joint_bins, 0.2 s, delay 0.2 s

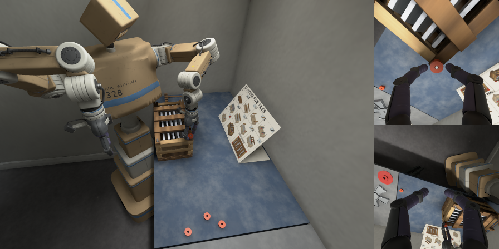R joints 134 20 -111 94 -84 39 -8, 389 -204 348, 0 0 -100, -97 23 0, 33, tips 0 -25 146, 0 24 146. L joints 110 17 -113 97 -71 16 96, 399 171 179, 0 0 -100, -28 96 1, 36, tips 0 27 146, 0 -26 147. Torso joints 541. Base. Camera 862 -246 821, -56 48 -68, 63 77 2

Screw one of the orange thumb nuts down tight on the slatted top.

128 128 128 128 128 128 128 66 128 128 128 128 128 128 125 129 130 128 126 126 217 73 128 128 128 128 128 128 128 128 128 128
